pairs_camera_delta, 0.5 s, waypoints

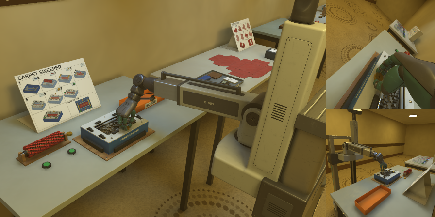R -177 89 1549, -8 87 49, -62 34 -71, 20, tips 16 29 122, 24 63 123, 6 65 122, -8 28 65, -16 31 57. Base. Camera 912, 8 -88 -48

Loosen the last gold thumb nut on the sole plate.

position x=+0 y=-3 z=-1 rotation rx=+0.8 ry=-15.1 rz=-8.7 grip=+4 thumb thumb_x=+0 thumb_y=-2 thumb_z=-1 index index_x=+0 index_y=+2 index_z=+0 middle middle_x=+0 middle_y=+3 middle_z=+0 little little_x=+0 little_y=+0 little_z=+0 | base forward=+0 left=+0 turn_left=+0.0
